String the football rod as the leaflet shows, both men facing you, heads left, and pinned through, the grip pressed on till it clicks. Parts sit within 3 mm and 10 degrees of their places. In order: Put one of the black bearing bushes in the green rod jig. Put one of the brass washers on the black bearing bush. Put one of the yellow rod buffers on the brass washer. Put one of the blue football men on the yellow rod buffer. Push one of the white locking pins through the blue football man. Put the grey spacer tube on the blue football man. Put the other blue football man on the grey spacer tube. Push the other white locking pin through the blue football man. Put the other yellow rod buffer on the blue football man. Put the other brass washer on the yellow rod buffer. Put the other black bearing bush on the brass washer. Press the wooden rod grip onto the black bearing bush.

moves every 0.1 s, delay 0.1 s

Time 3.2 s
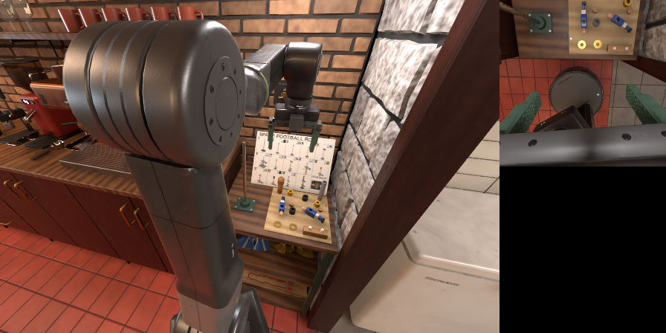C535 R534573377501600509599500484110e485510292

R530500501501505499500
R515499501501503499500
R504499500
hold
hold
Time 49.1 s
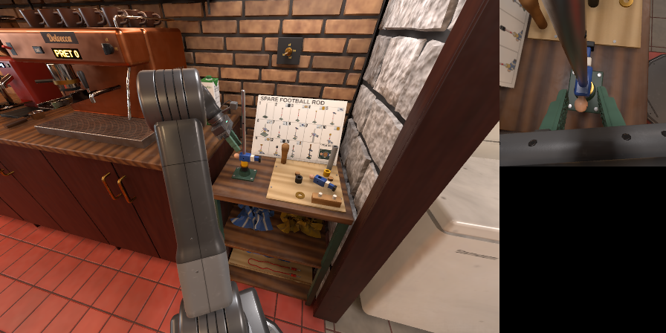C535 R489598421553585498497499400036e468524334

R500506469498485511500
R501508468498485512495
R503508468497485512496
R505507471496485512500
R509507473495485512500
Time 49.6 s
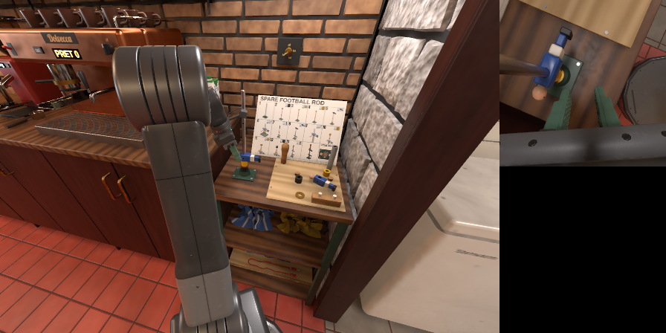C535 R489601405534594507527498404029e475515315

R515507477493486511500
R520506481492486509500
R524506487491485508500
R528506489489485508500
R531505492489486507500
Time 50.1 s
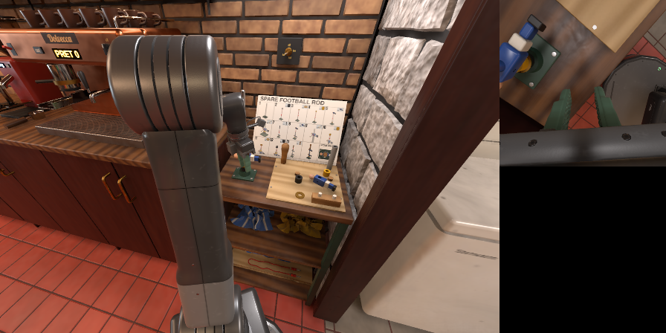C535 R498605394514599501553494415029e480513308

R532505493489486506500
R532505493489486506500
R533505493488486506500
R533504492488485506500
R533505492489485506500
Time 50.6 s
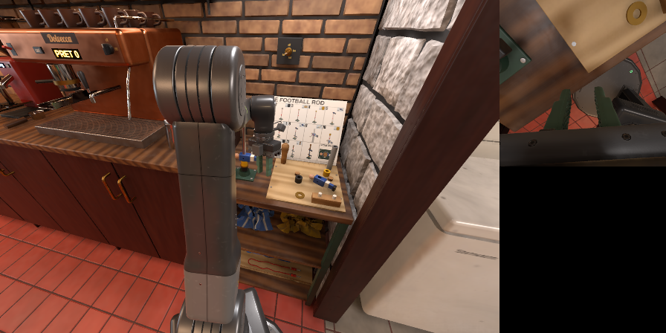C535 R515608390503598482574486435029e486516319

R533504492489486506500
R533504493489486506500
R533504493489486507500
R534504492488486507500
R534504492488485506500
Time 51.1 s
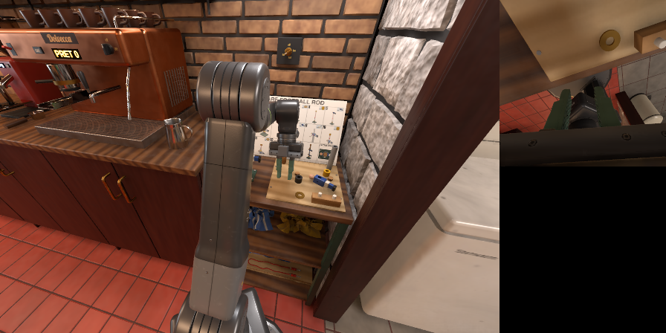C535 R533610387498593463591486460029e496522332

R533504492489485506500
R533503493489486506500
R534503493489486506500
R534504493489486506500
R532503492490486506500
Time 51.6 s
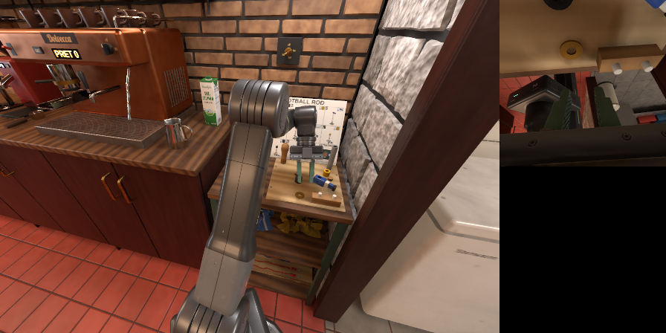C535 R552613383500583444599493489029e506531344

R526502494492489504500
R517501496494492503500
R508500497
R503500498
hold
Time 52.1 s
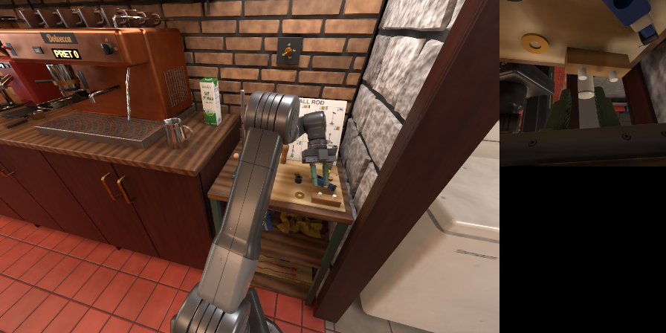C535 R564614381504574433600500507029e512538349

hold
R499505497
R499511494
R500514492
R500514492500499500500
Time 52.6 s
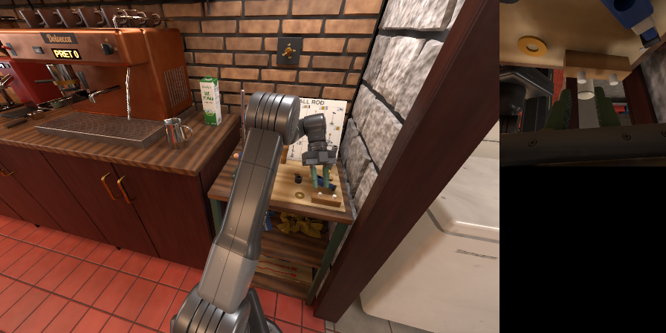C535 R564617380505574433600500507029e512538350

R500512493
R499510495
R499505497
hold
hold
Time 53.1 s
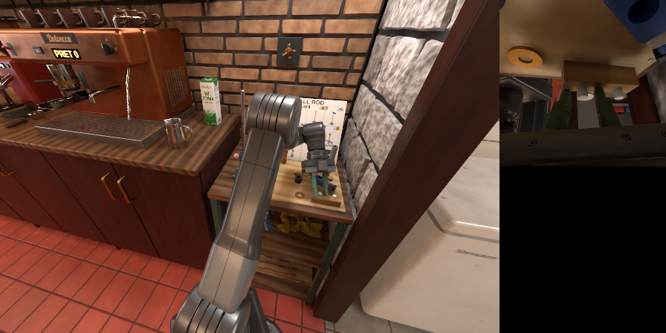C535 R564623377505574433600500508029e513538350

R500499499500500500471
hold
hold
hold
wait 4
R499491499
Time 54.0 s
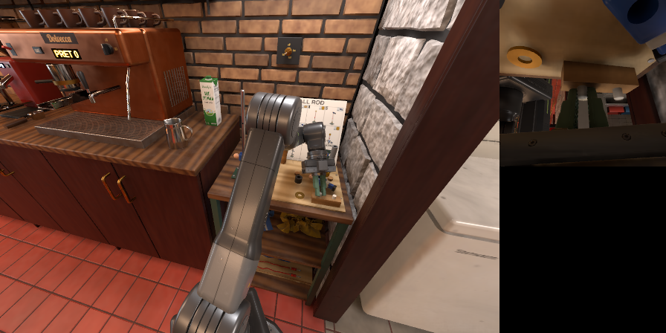C535 R564623377505574433600500508011e513538350

R499482499
R498476499501500499500
R495477500503501499500
R485486504508501498500
R475495507513500497500
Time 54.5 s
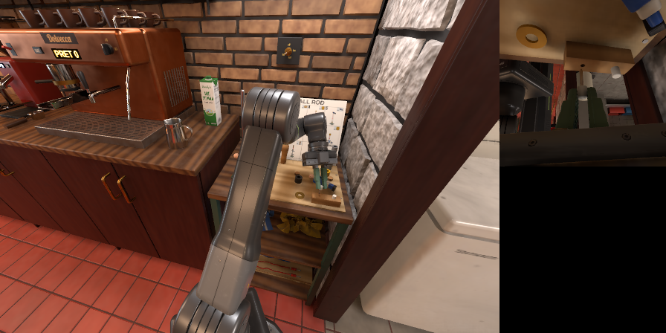C535 R563614378505577436600499507011e511535346

R468500508517500496500
R466501509519501497500
R467501510519501497500
R467501510519501497500
R466501510518501496500
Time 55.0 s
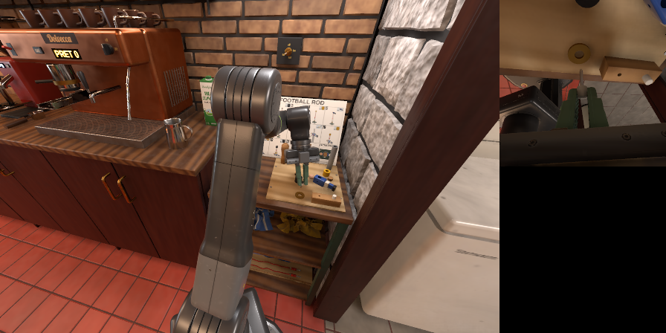C535 R546614383511592463599490504011e499524333

R467500510518501496500
R467500510519500496500
R467499510519500497500
R466499510519501497500
R467499511519501496500
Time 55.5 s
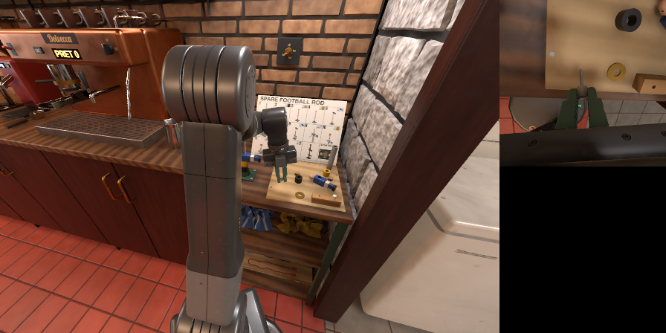C535 R528615389518598496598482498011e489515317

R467498510518500496500
R467498510518500497500
R467498510519501497500
R467498511519501496500
R468498510518500496500
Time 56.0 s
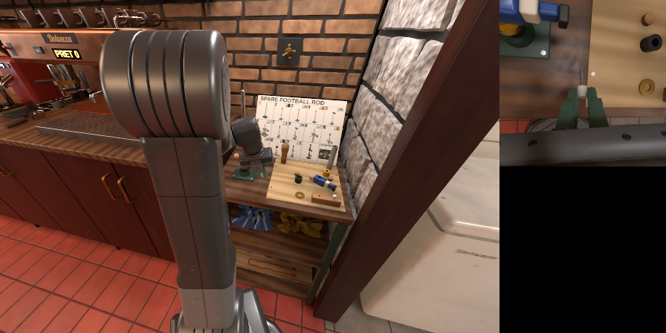C535 R511614395525592529597477489011e482512303

R468497510518500496500
R468497510519500496500
R469497511519500496500
R476498513517500497500
R484498514514500497500
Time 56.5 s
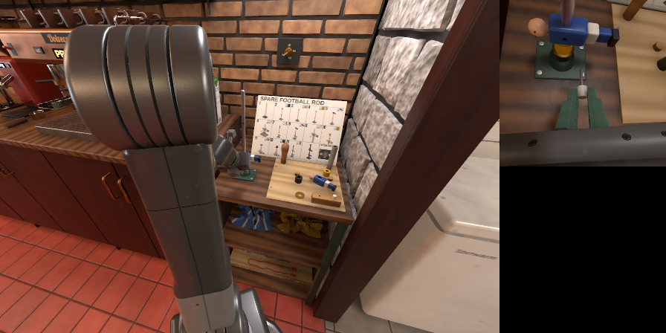C535 R494612401532576557595474480011e480511297

R494498515511500497500
R500498514509500497500
R502499508
hold
hold
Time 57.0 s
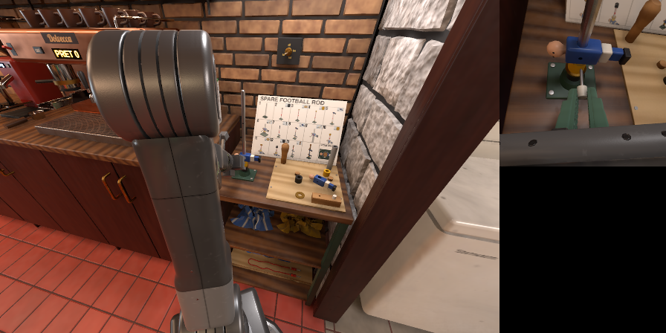C535 R491612407535565568594474476011e479512302

hold
R501498503
R501497507
R501497507
R501498506
R501499506
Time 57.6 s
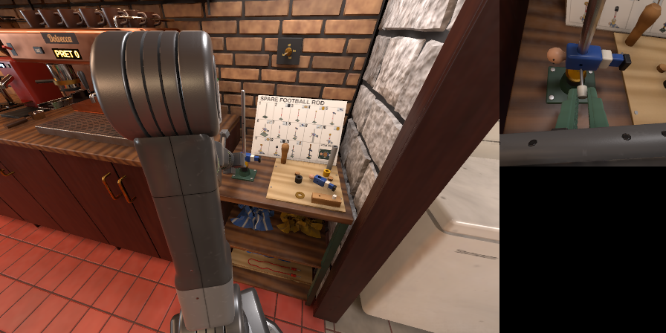C535 R492611409535565568594474476011e479512304

R501500506
R502500506
R502499506
R502499508
R502500509
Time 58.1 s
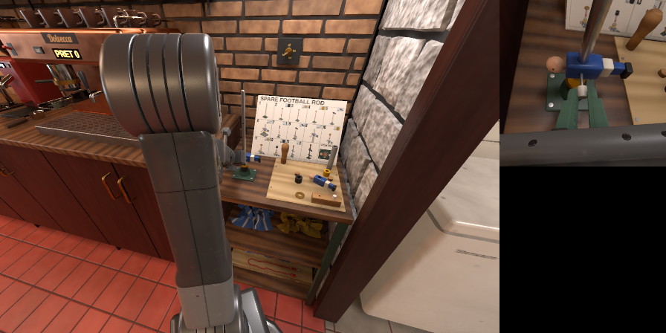C535 R492611413535565568593474476011e479512306

R502500509
R502499508
hold
hold
R500500500
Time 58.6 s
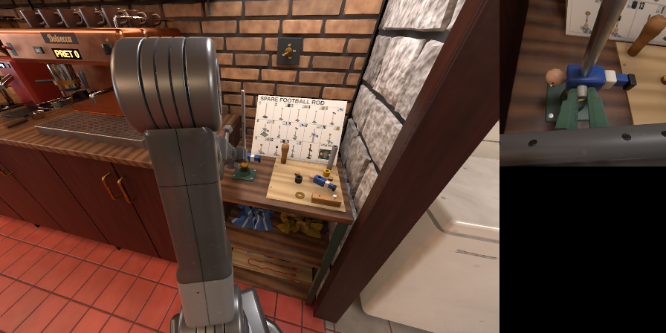C535 R493611417535565568594474476011e479513310

R500500500
R500500500500500500515
hold
hold
hold
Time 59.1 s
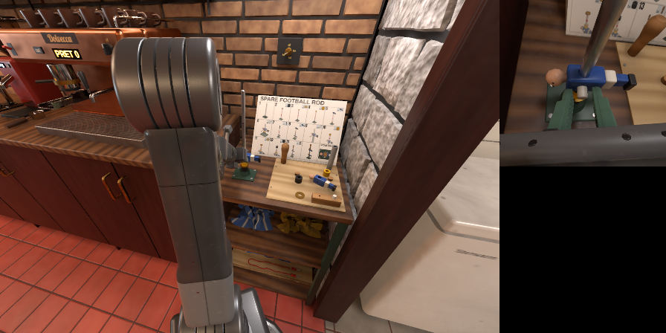C535 R493611417535565568594474476026e479513310

R500499499
hold
hold
hold
R497495492
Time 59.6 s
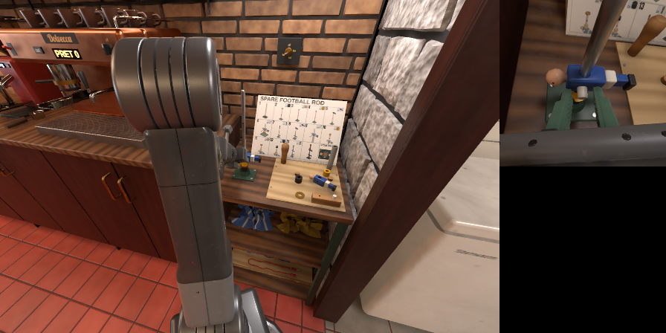C535 R493611417535565568594474476026e479513310

R496490483500500501503
R505484477
R520482477500501502509
R536485481500501503500
R547488488499501504503
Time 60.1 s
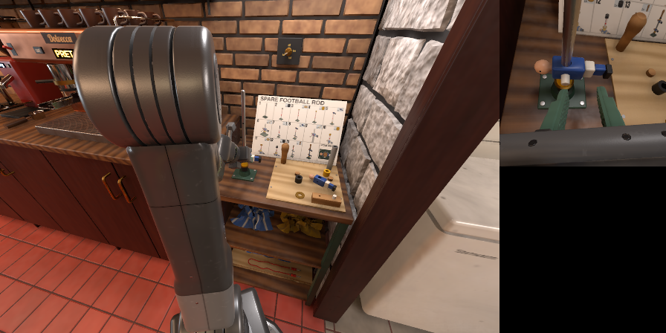C535 R498604408534566567594476476035e481511298

R552493494499501504500
R552497499500501504500
R552503504500502504500
R551507508499502504500
R551511511499501503500
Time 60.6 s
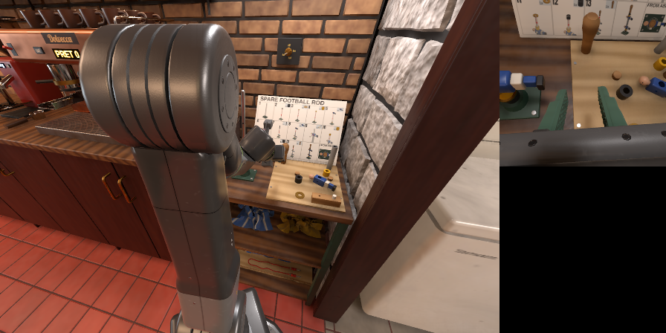C535 R526603407529569566595484474038e484511296

R551512512499501503500
R551513513499502504500
R550513513499501504500
R550513513500501504500
R550512512500501504500
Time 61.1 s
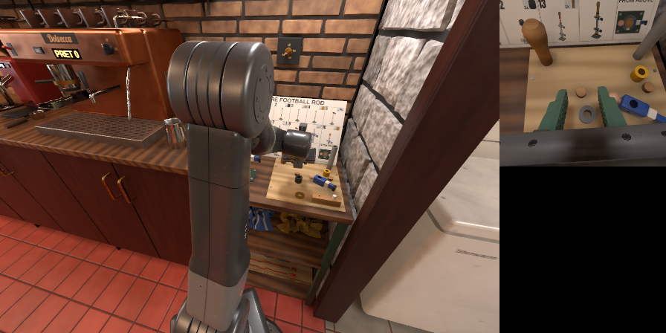C535 R553610413525571565596491473038e493514311

R549513511499501504500
R549513511499501503500
R548512512500501503500
R546511511500501503500
R536508508500501503500
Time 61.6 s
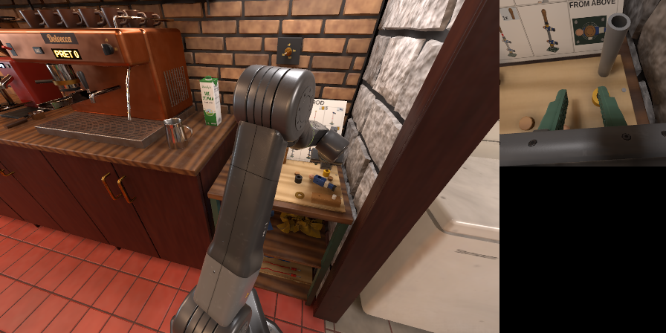C535 R580617420521574564596498472038e509522326

R524505505500501502500
R512502503
hold
hold
hold
hold
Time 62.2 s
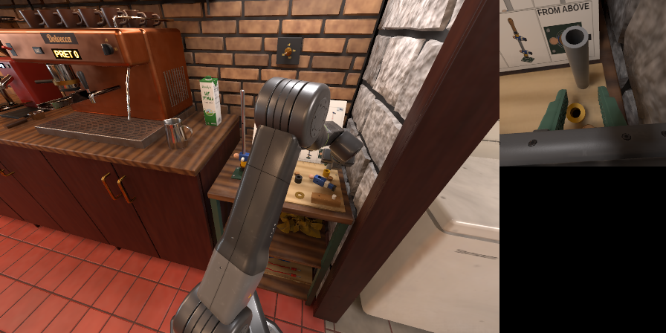C535 R589619423520574564596500471038e518528331

hold
R499498499
hold
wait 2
R501502506
R503505513
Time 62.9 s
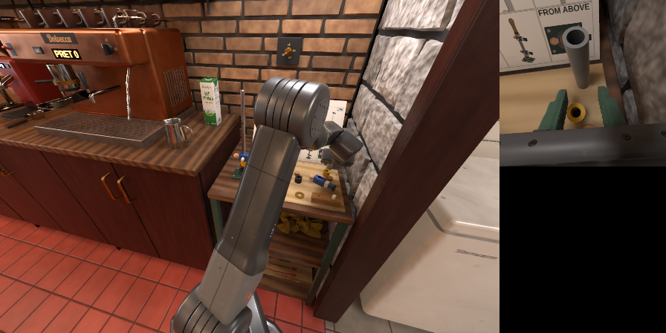C535 R589619423520574564596500471038e517528331

R504507517
R505506516
R504504513
R502503510
R501501506
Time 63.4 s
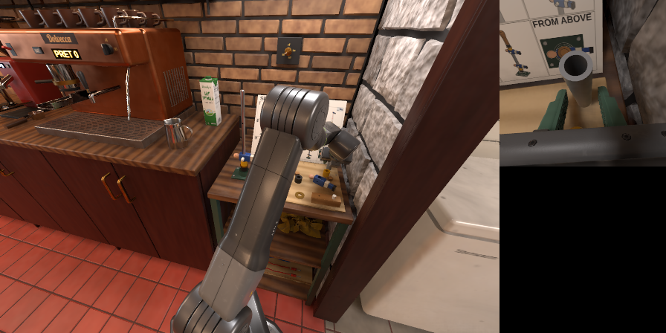C535 R591623431520574564596500471038e520532337

hold
R499499499
R499499498500500500462
R499499499
hold
hold
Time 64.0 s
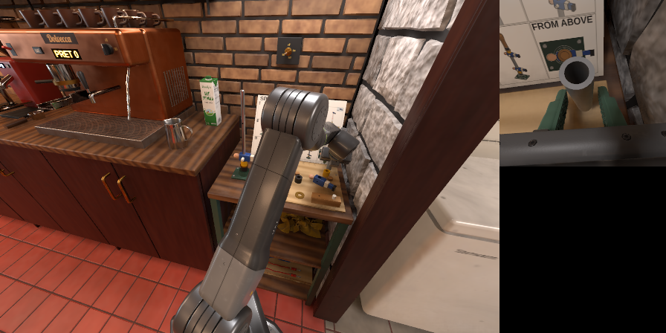C535 R592623432520574564596500471038e521533338

hold
hold
hold
hold
R500489499
R499476499
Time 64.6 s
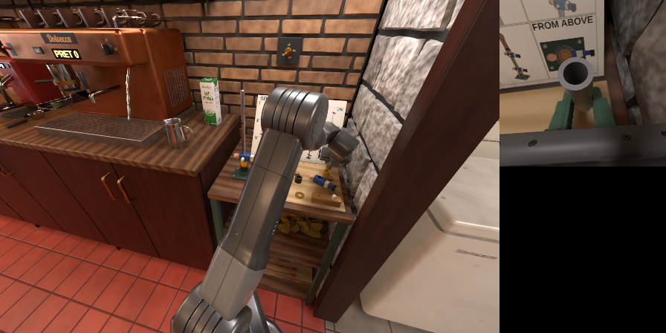C535 R592623432520574564596500471022e521533338

R493462498
R486454498
R475452497
R466457496500499500500
R460460496
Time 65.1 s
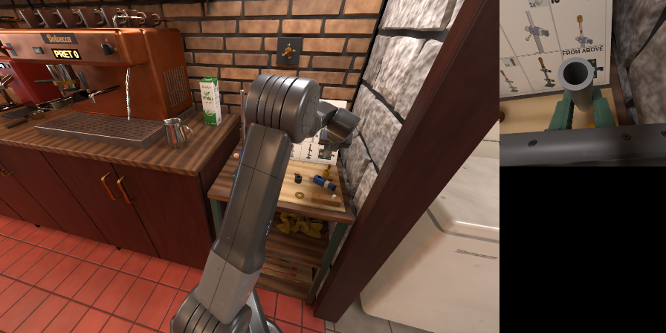C535 R584602431520574564596500471022e513526331

R459461496
R459461496
R460461496
R460461496
R459461495500499500500
